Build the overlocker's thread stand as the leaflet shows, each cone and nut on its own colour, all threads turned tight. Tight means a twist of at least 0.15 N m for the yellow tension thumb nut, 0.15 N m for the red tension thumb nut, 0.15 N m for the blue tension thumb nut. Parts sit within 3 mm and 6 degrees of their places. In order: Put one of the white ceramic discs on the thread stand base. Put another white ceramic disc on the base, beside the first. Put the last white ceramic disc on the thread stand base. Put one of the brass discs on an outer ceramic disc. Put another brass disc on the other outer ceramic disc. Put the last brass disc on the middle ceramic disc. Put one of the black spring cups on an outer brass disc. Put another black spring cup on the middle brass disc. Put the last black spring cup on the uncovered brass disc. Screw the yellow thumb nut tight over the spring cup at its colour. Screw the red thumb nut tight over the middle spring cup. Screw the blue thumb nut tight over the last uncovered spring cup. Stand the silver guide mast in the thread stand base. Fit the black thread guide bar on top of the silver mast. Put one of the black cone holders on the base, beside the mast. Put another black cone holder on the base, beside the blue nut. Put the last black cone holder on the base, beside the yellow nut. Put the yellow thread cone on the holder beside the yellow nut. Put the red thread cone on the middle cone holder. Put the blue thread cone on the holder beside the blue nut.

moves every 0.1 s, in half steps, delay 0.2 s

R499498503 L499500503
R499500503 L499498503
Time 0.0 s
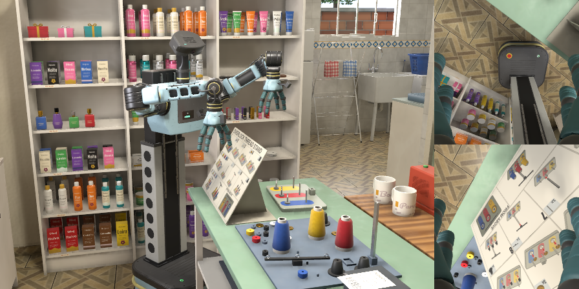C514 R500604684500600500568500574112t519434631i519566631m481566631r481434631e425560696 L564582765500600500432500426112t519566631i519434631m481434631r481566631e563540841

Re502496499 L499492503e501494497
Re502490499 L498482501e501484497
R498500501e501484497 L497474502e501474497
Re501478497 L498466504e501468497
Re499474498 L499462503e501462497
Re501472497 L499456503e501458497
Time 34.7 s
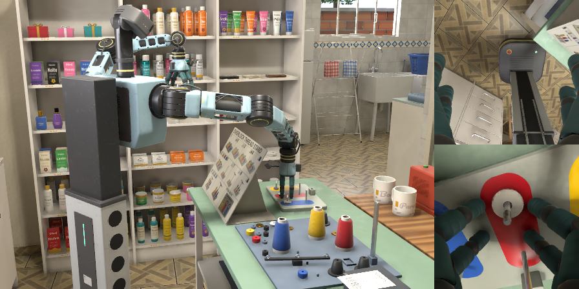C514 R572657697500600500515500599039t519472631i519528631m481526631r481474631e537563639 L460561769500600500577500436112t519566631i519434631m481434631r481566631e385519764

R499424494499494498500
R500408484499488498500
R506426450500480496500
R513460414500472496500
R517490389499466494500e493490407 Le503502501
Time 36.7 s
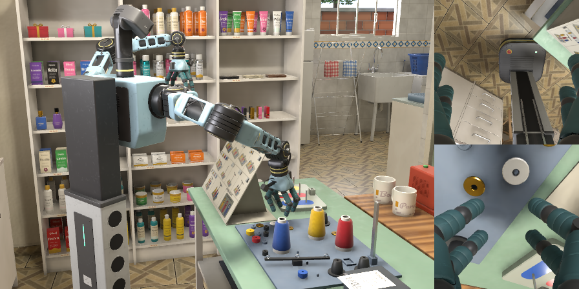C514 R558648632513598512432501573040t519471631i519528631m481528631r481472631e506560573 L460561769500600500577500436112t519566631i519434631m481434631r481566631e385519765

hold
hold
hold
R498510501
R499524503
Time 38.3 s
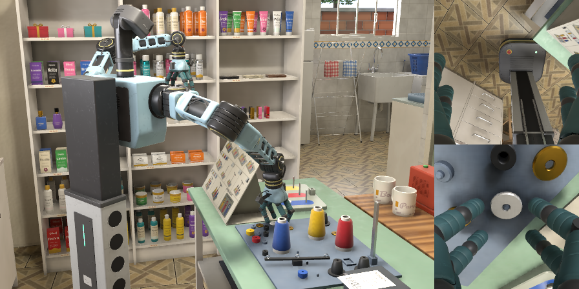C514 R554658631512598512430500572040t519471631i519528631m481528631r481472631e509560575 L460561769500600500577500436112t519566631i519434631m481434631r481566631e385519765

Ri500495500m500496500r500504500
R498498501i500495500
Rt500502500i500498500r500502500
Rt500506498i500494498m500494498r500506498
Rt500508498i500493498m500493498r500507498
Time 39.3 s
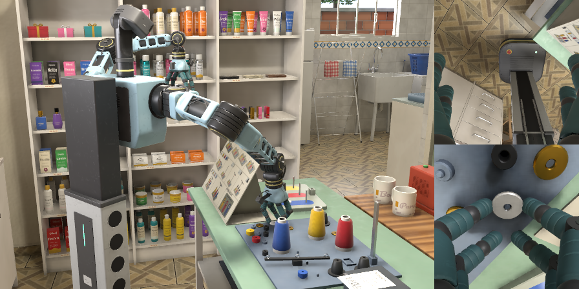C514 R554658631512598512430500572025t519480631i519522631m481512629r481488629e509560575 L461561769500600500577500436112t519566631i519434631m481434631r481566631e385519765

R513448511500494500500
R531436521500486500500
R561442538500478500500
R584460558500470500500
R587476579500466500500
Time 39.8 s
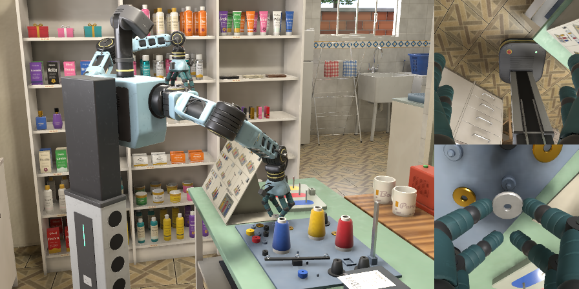C514 R556652632512598513429500570025t519480631i519522631m481511629r481489629e508559574 L460561769500600500577500436112t519566631i519434631m481434631r481566631e385519765

R573486599499462498500
R547490614501458497500
R523492623501456497500
R500492627501454497500
R488494627501454497500
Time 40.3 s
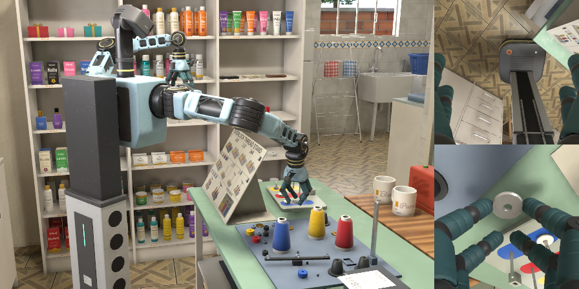C514 R574645651507599515412499547025t519480631i519522631m481511629r481489629e525558590 L461561769500600500577500436112t519566631i519434631m481434631r481566631e385519765

R479494628502454499500
R475494628502456499500e535494600
R469494626500456500500e525494603
R468492625501456497500
R466492626501458497500
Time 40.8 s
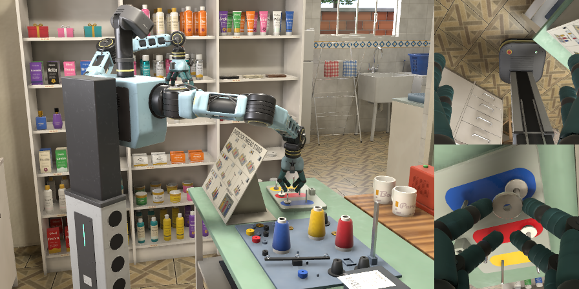C514 R573644681501598517401499512025t519480631i519522631m481511629r481489629e536557612 L461561769500600500577500436112t519566631i519434631m481434631r481566631e385519764

R466494626502462499500
R466496621502466499500
R467500614502470499500
R473508589502480499500
R481516559502488499500
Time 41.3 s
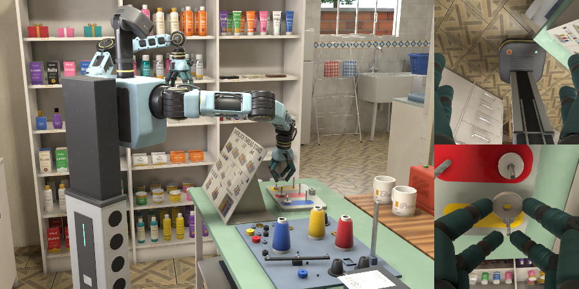C514 R566643710496599517402499480025t519480631i519522631m481511629r481489629e538559636 L460561769500600500577500436112t519566631i519434631m481434631r481566631e385519764

R491512528
hold
hold
hold
hold
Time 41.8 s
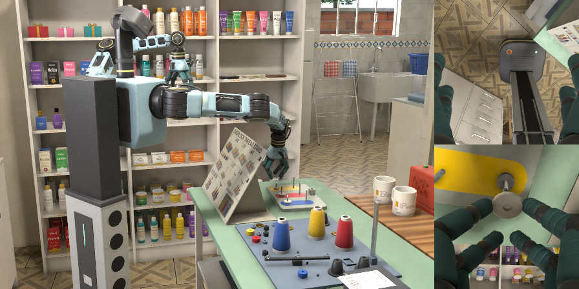C514 R563645723494598517405500470025t519480631i519522631m481511629r481489629e536562649 L460561770500600500577500436112t519566631i519434631m481434631r481566631e385519764

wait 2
R499500498
R499502498
R499504498
R499508498
R499510498
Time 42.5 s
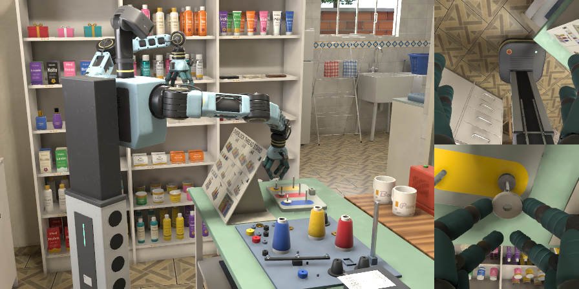C514 R563646723495598517405500470025t519480631i519522631m481511629r481489629e536563649 L460561769500600500577500436112t519566631i519434631m481434631r481566631e385519764

R498512497
R497510499
R497510499e496504514
R497510499e495502512
R499512498
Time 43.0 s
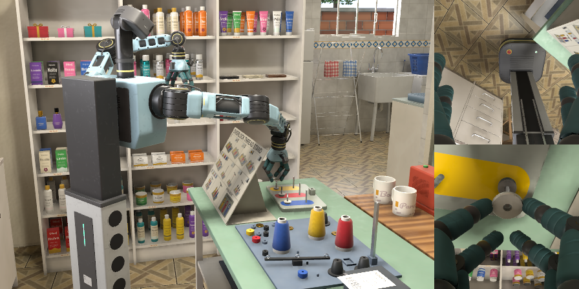C514 R563648723495598517405500470025t519480631i519522631m481511629r481489629e535564649 L460561769500600500577500436112t519566631i519434631m481434631r481566631e385519764

R496512498
R496512498
R499510498
R499510498
R497510499
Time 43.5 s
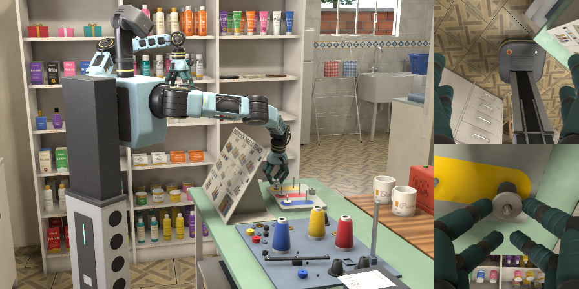C514 R563651723495598517405500470025t519480631i519522631m481511629r481489629e535565651 L460561769500600500577500436112t519566631i519434631m481434631r481566631e385519764

R497512499
R497512499
R497512499
R497510499
R497510499
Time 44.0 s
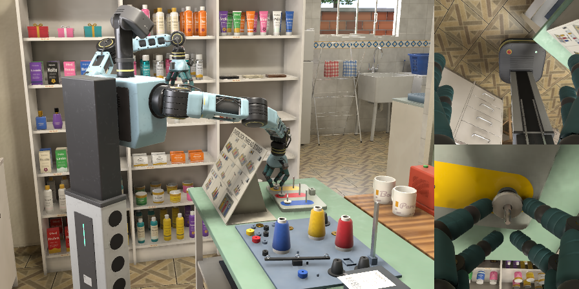C514 R563654723495598517405500470025t519480631i519522631m481511629r481489629e534567652 L460561769500600500577500436112t519566631i519434631m481434631r481566631e385519764

R499508498
R497498499
hold
hold
hold
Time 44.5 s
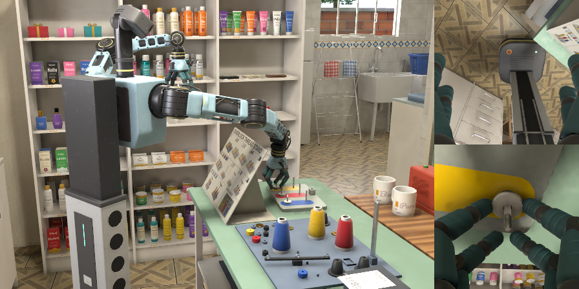C514 R563656723495598517405500470025t519480631i519522631m481511629r481489629e534568653 L460561769500600500577500436112t519566631i519434631m481434631r481566631e385519764

R498498497
hold
Rt500505499
Rt500502500i500496499
Rt500499500i500501500m500501500r500499500
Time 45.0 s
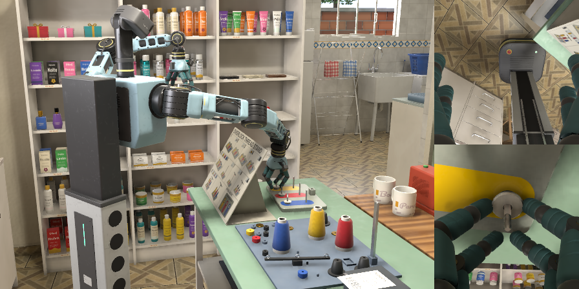C514 R563656723495598517405500470025t519480631i519522631m481511629r481489629e534568652 L460561769500600500577500436112t519566631i519434631m481434631r481566631e385519764

Rt500497500i500503500m500503500r500497500
Rt500496500i500504500m500505500r500495500
Rt500493500i500507500m500512501r500488501
Rt500492500m500512502r500488502
Rt500493500i500504500m500510502r500490502
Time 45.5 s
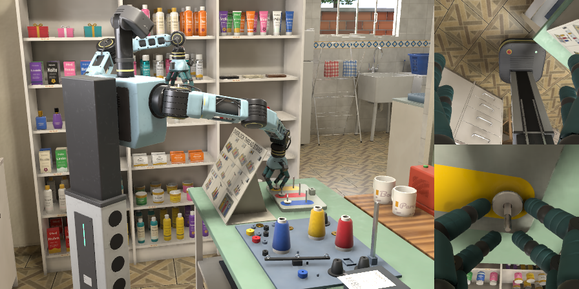C514 R563656723495598517405500470032t519477631i519525631m481514629r481486629e534568652 L460561769500600500577500436112t519566631i519434631m481434631r481566631e385519764

Rt500497500i500499500m500506501
Rt500502500r500497501
Rt500502500m500499500r500501500
Rt500505499i500493499m500494499r500506499
Rt500505499i500492498m500492498r500508498
Rt500501500i500500501m500503500r500497500
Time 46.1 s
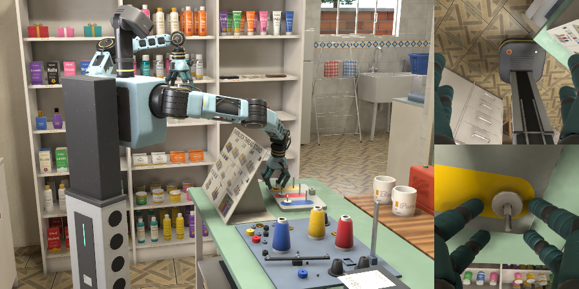C514 R563656723495598517405500470041t519471631i519528631m481526631r481474631e534568652 L460561769500600500577500436112t519566631i519434631m481434631r481566631e385519764

Ri500503501
R497486499
R497470499m500503501
R497450499
R499432498
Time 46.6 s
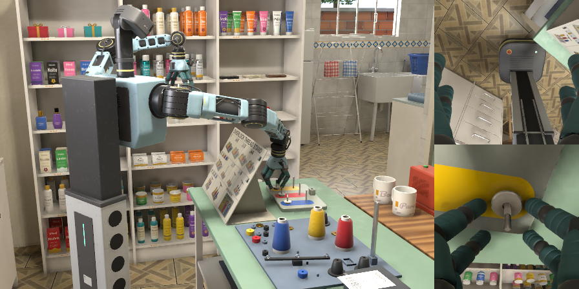C514 R563656723495598517405500470035t519474631i519525631m481525630r481475631e534568652 L460561769500600500577500436112t519566631i519434631m481434631r481566631e385519764

R498434497
R497444499
R497466499
R497482499
hold
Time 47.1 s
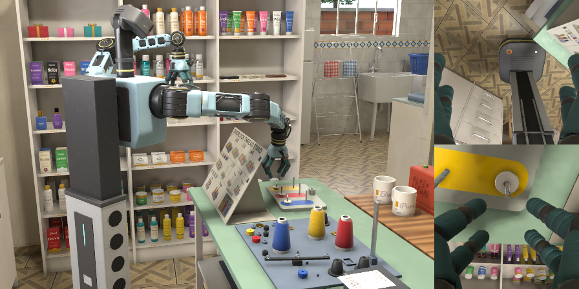C514 R563643723495598517405500470037t519473631i519527631m481527631r481473631e536561648 L460561769500600500577500436112t519566631i519434631m481434631r481566631e385519764

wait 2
Rt500499500i500501500m500501500
Rt500492502i500508502m500508502r500492502
Rt500480503i500521503m500519503r500483503
Rt500470502i500529502m500532501r500469502
Rt500471499i500528499m500532498r500469499
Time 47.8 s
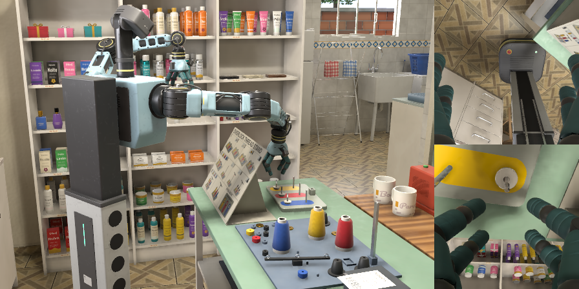C514 R563641723495598517405500470041t519471631i519528632m481529632r481472631e536560647 L460561769500600500577500436112t519566631i519434631m481434631r481566631e385519764

Rm500522497r500479498
Rt500490497i500514497r500487497
Ri500508498m500505499
hold
R500496496t500508500i500493500m500492500r500507500
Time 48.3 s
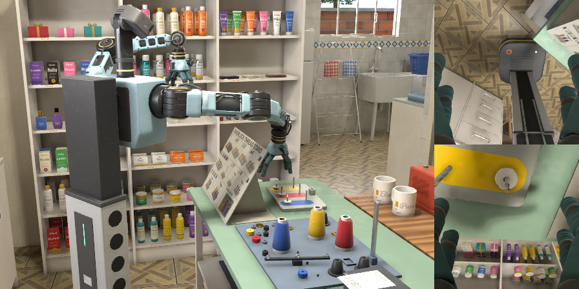C514 R563641723495598517405500470109t519436632i519561633m481564632r481438632e536560647 L460561769500600500577500436112t519566631i519434631m481434631r481566631e385519764

R506490478497502499500t500512500i500489500m500488500r500511500
R513486455497504499500t500512500i500489500r500511500e507482468
R525488423497510499500t500511499i500491499m500490499r500510499
R536492398497514499500t500511498i500491499m500490499r500510499
R541494384496518500500t500512492i500490498m500489498r500510497
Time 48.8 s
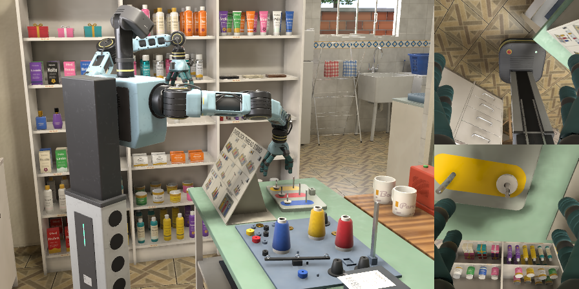C514 R564640719495599516404500471094t519446631i519556632m481556632r481444632e537559644 L460561770500600500577500436112t519566631i519434631m481434631r481566631e385519764

R544496380495520499500t500515485i500489492m500489491r500511490
R544498380493522500500t500515484i500487486m500485485r500515485
R544498380493524500500t500512487i500484483m500485483r500516484
R543498378493526500500t500505495i500487486m500488487r500513487e492492431
R541498379493526500500t500503497i500491490m500492491r500508491
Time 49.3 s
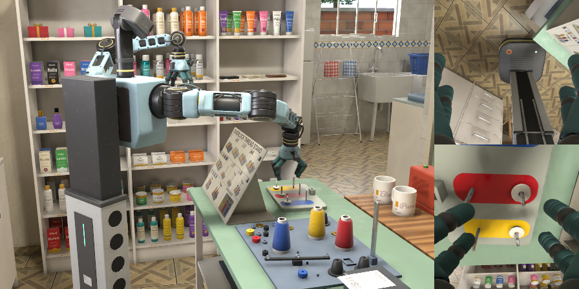C514 R574639694498599514401501485056t519467618i519540625m481539624r481461624e538557624 L460561769500600500577500436112t519566631i519434631m481434631r481566631e385519764

R541498379491526501500t500502498i500497496m500497496r500503496
R542498381491526501500i500498498m500498498r500501498
R544498380491526501500t500502499i500497499m500497499r500503499
R542498381493526500500t500500499i500499499m500499499r500500499
R542498381494524501500
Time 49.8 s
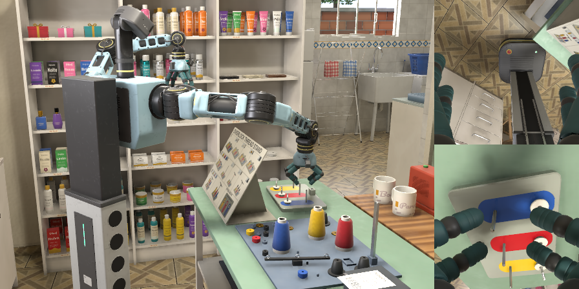C514 R584639666501600509400500505036t519474610i519527611m481526611r481474610e535556609 L460561769500600500577500436112t519566631i519434631m481434631r481566631e385519764

R543498378494524501500t500499500r500499500
R543500378494524501500
R542506381493522500500
R541524386493520500500
R538544397494518501500e515512533
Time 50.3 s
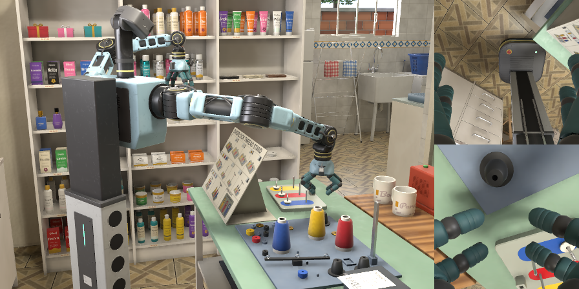C514 R594639638500600504403499525035t519475610i519525610m481525610r481475610e531558600 L461561769500600500577500436112t519566631i519434631m481434631r481566631e385519764

R529572418496512500500
R523584443496508498500
R510580469
R502560487
R498534497
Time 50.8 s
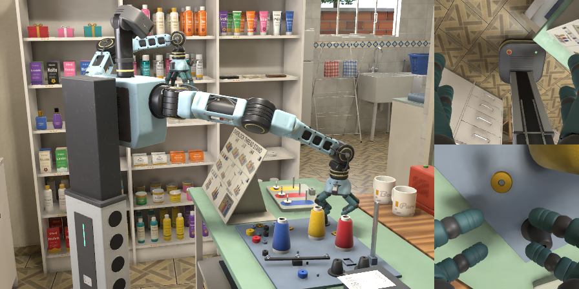C514 R602649618499600501407498536035t519474610i519526610m481525610r481474610e534562607 L461561769500600500577500436112t519566631i519434631m481434631r481566631e385519765

hold
hold
hold
hold
hold
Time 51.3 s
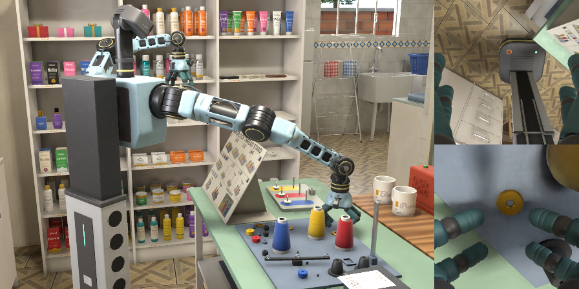C514 R603659615500600500407500537035t519474610i519526610m481525610r481474610e534568612 L460561769500600500577500436112t519566631i519434631m481434631r481566631e385519765

hold
R497496502
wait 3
R493506500
R490516499
R490520499
R493520500
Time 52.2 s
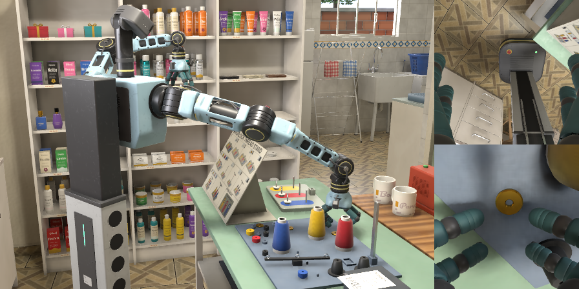C514 R603659615500600500407500537035t519474610i519526610m481525610r481474610e534568612 L461561769500600500577500436112t519566631i519434631m481434631r481566631e385519765

R496516500
R496512500
R497506499
hold
hold
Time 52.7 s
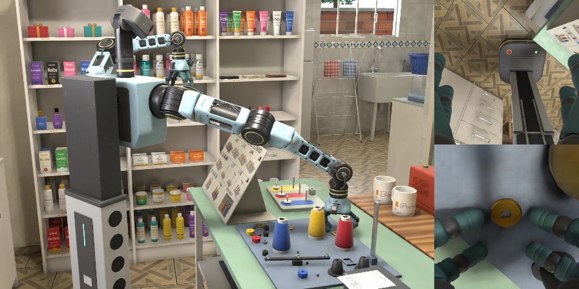C514 R602664615500600500407500537035t519474610i519526610m481525610r481474610e534572614 L461561769500600500577500436112t519566631i519434631m481434631r481566631e385519765

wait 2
Rt500511499i500489499m500489499r500511499
hold
Ri500489499m500492499r500511499
R496498500t500501499i500497498m500497498r500503498
Rt500501498i500497497m500497498r500502498
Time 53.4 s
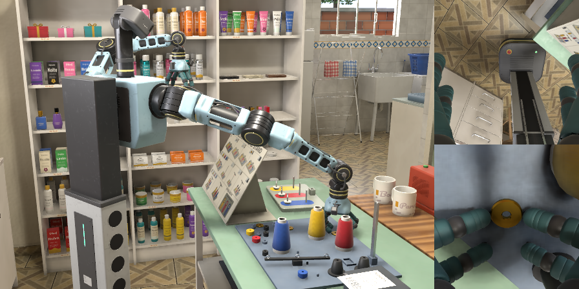C514 R602664615500600500407500537020t519482609i519519609m481518609r481481609e534573615 L461561769500600500577500436112t519566631i519434631m481434631r481566631e385519765

Rm500498498
Rt500503499i500496499m500497499r500503499
hold
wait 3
R497488499500500500500
R497474502
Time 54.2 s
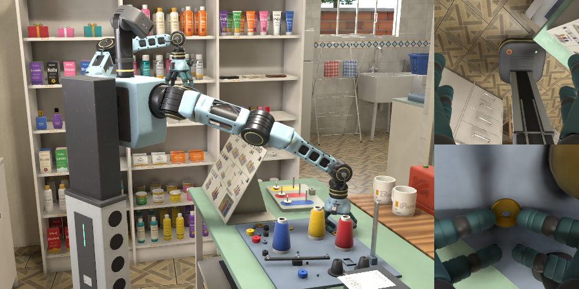C514 R602664615500600500407500537016t519484609i519516608m481512607r481488607e534573615 L460561769500600500577500436112t519566631i519434631m481434631r481566631e385519764

R493450511500504500500t500504499i500496498m500499500
R483434526500508500500t500504498i500494497m500498499r500501499
R471430554500516500500
R459438577500524500500t500505497i500492495m500497498r500503498
R453456594501530502500e495468480
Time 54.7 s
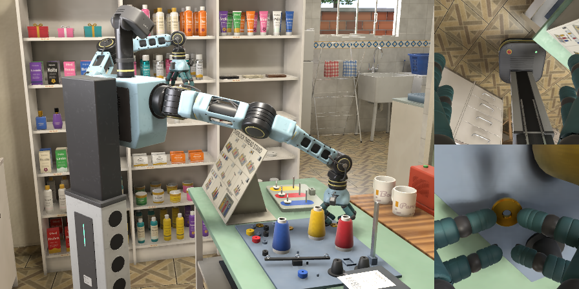C514 R601656618500600500409500540015t519485609i519516609m481511607r481488607e534565609 L461561769500600500577500436112t519566631i519434631m481434631r481566631e385519764

R451472602501534502500
R449486608501538502500
R447492609501540502500
R447492609501540502500
R447492609501540502500
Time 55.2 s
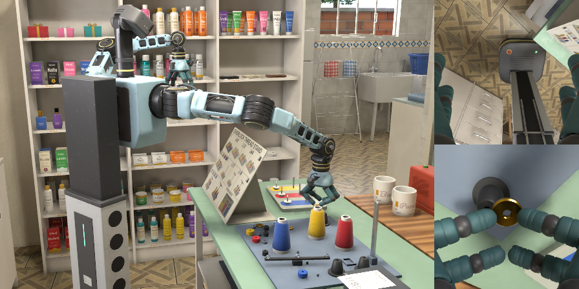C514 R591648640500600499422501562015t519485609i519516610m481509605r481491605e533558603 L461561769500600500577500436112t519566631i519434631m481434631r481566631e385519765

R447494609500538500500
R448496606502536499500e516490551
R449496603503532501500
R452500597503528501500
R462508575501520502500
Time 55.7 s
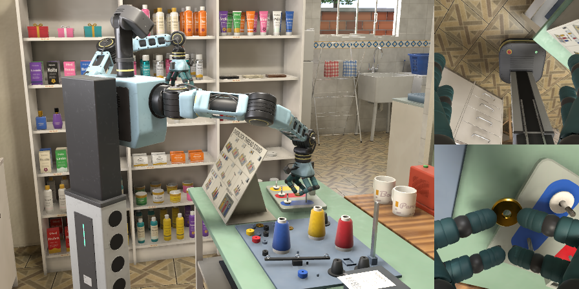C514 R581647663500600499442501581015t519485609i519516610m481509605r481491605e536557612 L461561769500600500577500436112t519566631i519434631m481434631r481566631e385518765

R474514547
R487510521500504500500
R494504506
hold
hold
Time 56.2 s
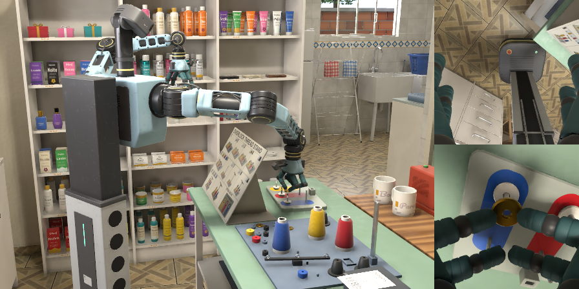C514 R574649679500600500454500589015t519485609i519516610m481509605r481491605e538557622 L461561769500600500577500436112t519566631i519434631m481434631r481566631e385518765

hold
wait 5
R499500498
R499502498
R499504498
R497506499
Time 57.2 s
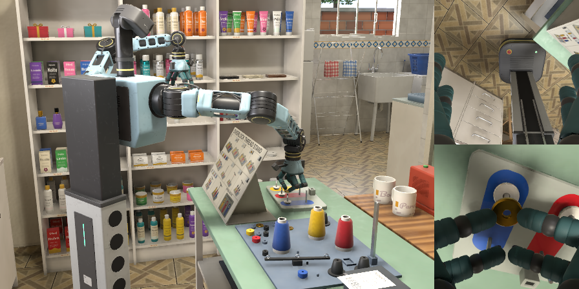C514 R574650679500600500454500589015t519485609i519516610m481509605r481491605e538558622 L460561769500600500577500436112t519566631i519434631m481434631r481566631e385518765

R497510499
R498510501
R498510501
R497510499
R497512499
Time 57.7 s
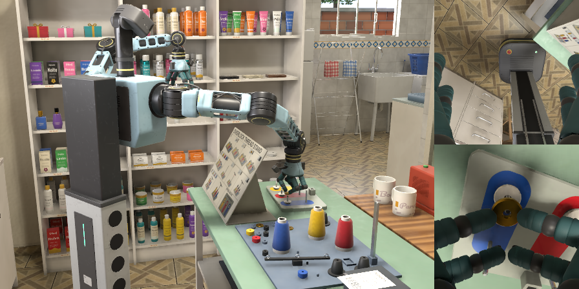C514 R574652678500600500454500589015t519485609i519516610m481509605r481491605e538558623 L460561769500600500577500436112t519566631i519434631m481434631r481566631e385518765

R497512499
R497510499
R497510499
R497510499
R497512499
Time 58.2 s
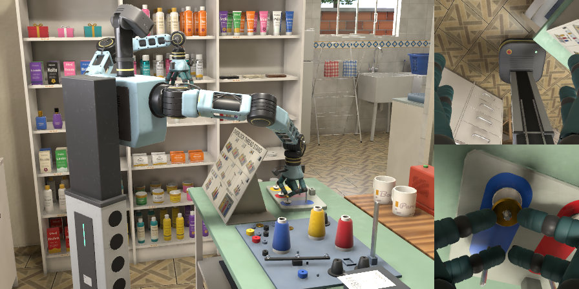C514 R574655678500600500454500589015t519485609i519516610m481509605r481491605e538560624 L461561769500600500577500436112t519566631i519434631m481434631r481566631e385518765

R499510498
R499510498
R497510499
R497512499
R498510501
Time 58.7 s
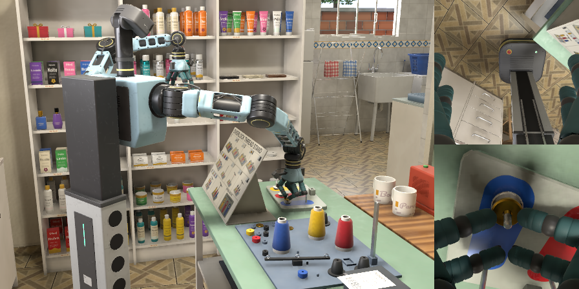C514 R574658678500600500454500589015t519485609i519516610m481509605r481491605e538561625 L460561769500600500577500436112t519566631i519434631m481434631r481566631e385518765

hold
R497498499
hold
hold
hold
